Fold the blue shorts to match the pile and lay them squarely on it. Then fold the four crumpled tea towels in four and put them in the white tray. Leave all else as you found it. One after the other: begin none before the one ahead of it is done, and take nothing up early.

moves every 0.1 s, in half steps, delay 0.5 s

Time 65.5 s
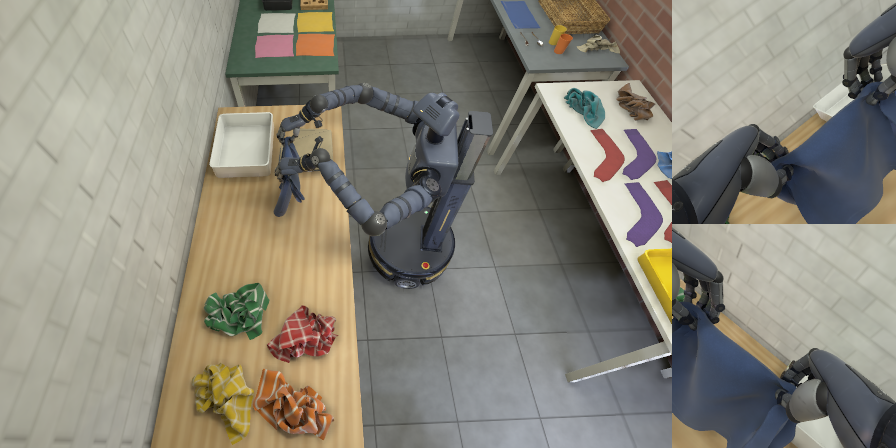C558 R446785538473595486407470479000t517545621i520561625m504560625r488556622l472557609e532776606 L448785494472595512595530487001t517455622i522439626m503440626r488442620l472444610e534780430

R488488564499500506500e512500539 L487486563499498506500
R486490564499502506500 L487490563499500506500
R485492566502502505500l500499500 L484494564501500507500
R484496564502500505500 L484496564501498507500
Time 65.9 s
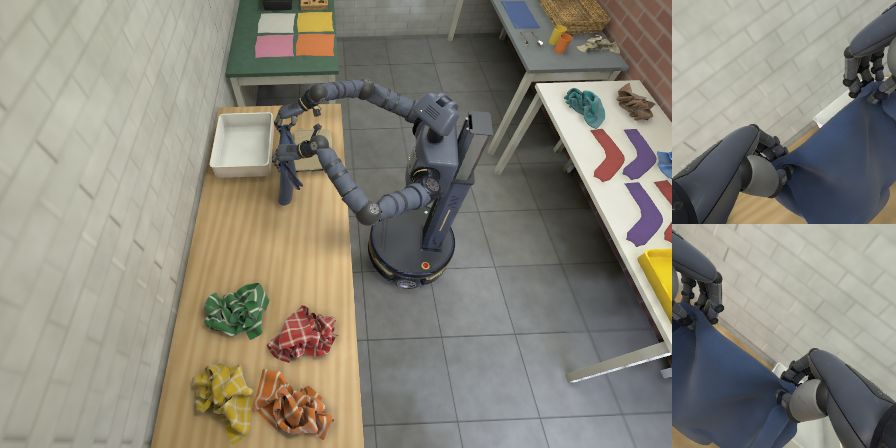C558 R442780551468594486408466480000t517545621i520561625m504560625r488556622l472557609e534776613 L444780507468594512593534487001t517455622i522439626m503440626r488442620l472444610e528776439

R484498564499500506500 L484498564499498506500
R483500565499502506500 L484498564499500506500
R483498565 L482498563499500506500
R482500563500500504500 L483500561e490492555
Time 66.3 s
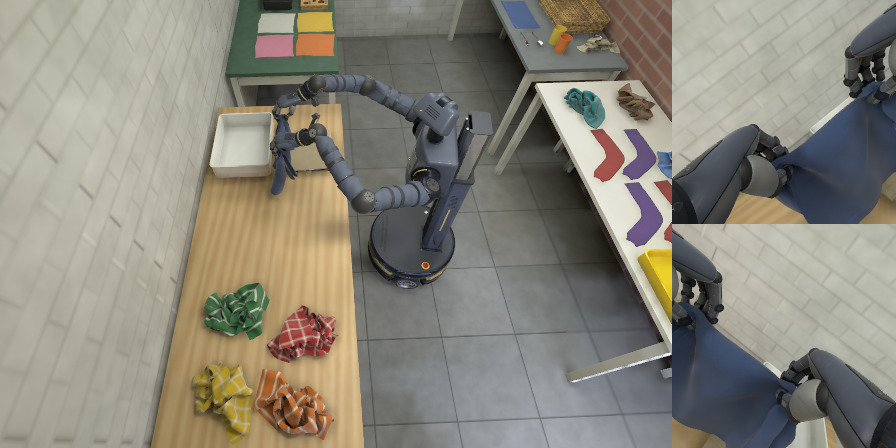C558 R439777565464592486410462481000t517545621i520561625m504560625r488556622l472557610e536777621 L441778520463592512592538488001t517455622i522439626m503440626r488442620l472444610e524773450

R480502562500500504500 L481502560502498505500e491492558
R480502564499502506500 L480502562501498507500e491496558
R481502564499502506500 L480504562499500506500
R481504564500502504500 L480504562499500506500
